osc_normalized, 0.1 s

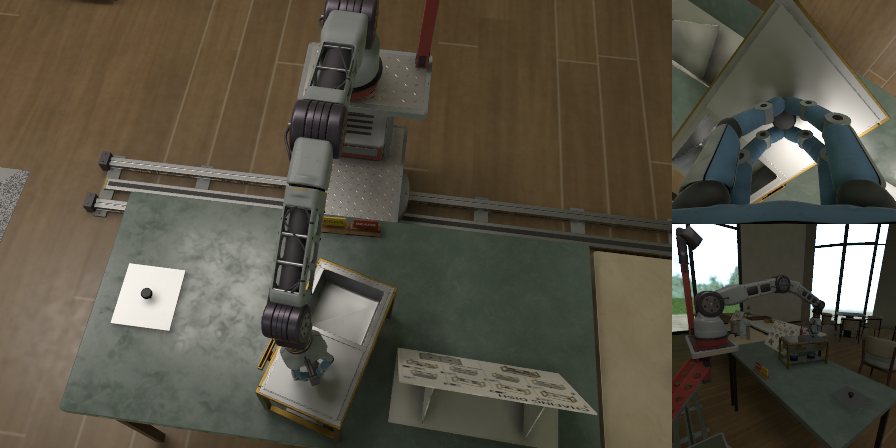R 930 23 238, 7 18 -98, 53 -84 -12, 0, tips 19 -5 144, 18 7 145, -18 6 144, -18 -6 145. Base. Camera 1266 128 1607, -45 -7 -89, -14 99 0

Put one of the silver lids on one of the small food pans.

[0.000, 0.000, 0.000, 0.000, 0.000, 0.000, 1.00, 0.000, -0.006, 0.000, 0.000, 0.013, 0.003, 0.000, 0.013, 0.004, 0.000, -0.013, 0.003, 0.000, 0.000, 0.000]
